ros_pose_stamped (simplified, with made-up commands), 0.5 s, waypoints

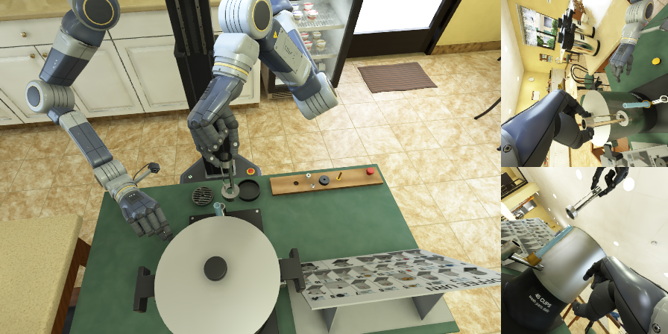R 568 -82 185, 68 41 -61, 39 50 77, 30, tips 15 15 124, 15 78 125, 7 44 74, -10 40 66, -21 39 59. L 527 87 429, 52 24 -82, -41 91 1, 10, tips 15 -29 124, 15 -63 125, 7 -45 62, -10 -43 56, -22 -42 51. Base. Camera 830 113 807, -59 4 -81, 10 100 -2
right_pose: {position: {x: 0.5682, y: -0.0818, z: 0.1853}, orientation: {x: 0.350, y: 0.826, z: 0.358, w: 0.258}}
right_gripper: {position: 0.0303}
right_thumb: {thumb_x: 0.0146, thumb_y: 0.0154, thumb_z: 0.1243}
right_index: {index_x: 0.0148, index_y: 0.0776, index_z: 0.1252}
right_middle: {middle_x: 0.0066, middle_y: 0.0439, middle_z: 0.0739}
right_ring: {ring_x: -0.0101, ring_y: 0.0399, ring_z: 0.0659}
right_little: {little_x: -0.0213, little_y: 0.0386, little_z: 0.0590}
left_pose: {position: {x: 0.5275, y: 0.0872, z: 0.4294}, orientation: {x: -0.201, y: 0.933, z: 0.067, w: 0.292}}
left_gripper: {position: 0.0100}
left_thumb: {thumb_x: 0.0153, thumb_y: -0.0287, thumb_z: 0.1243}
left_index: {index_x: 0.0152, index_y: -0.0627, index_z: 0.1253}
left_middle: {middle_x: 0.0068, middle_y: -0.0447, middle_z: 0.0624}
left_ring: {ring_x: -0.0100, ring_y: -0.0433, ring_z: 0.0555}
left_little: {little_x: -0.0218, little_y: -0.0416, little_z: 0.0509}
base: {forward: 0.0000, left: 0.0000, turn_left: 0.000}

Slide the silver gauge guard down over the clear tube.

right_pose: {position: {x: 0.5680, y: -0.0817, z: 0.1854}, orientation: {x: 0.350, y: 0.826, z: 0.358, w: 0.258}}
right_gripper: {position: 0.0302}
right_thumb: {thumb_x: 0.0147, thumb_y: 0.0162, thumb_z: 0.1242}
right_index: {index_x: 0.0148, index_y: 0.0772, index_z: 0.1252}
right_middle: {middle_x: 0.0066, middle_y: 0.0439, middle_z: 0.0740}
right_ring: {ring_x: -0.0102, ring_y: 0.0398, ring_z: 0.0659}
right_little: {little_x: -0.0212, little_y: 0.0389, little_z: 0.0582}
left_pose: {position: {x: 0.5417, y: 0.0530, z: 0.4353}, orientation: {x: -0.190, y: 0.934, z: 0.062, w: 0.295}}
left_gripper: {position: 0.0000}
left_thumb: {thumb_x: 0.0153, thumb_y: -0.0417, thumb_z: 0.1203}
left_index: {index_x: 0.0171, index_y: -0.0506, index_z: 0.1216}
left_middle: {middle_x: 0.0068, middle_y: -0.0448, middle_z: 0.0625}
left_ring: {ring_x: -0.0101, ring_y: -0.0436, ring_z: 0.0553}
left_little: {little_x: -0.0213, little_y: -0.0412, little_z: 0.0518}
base: {forward: 0.0000, left: 0.0001, turn_left: 0.000}
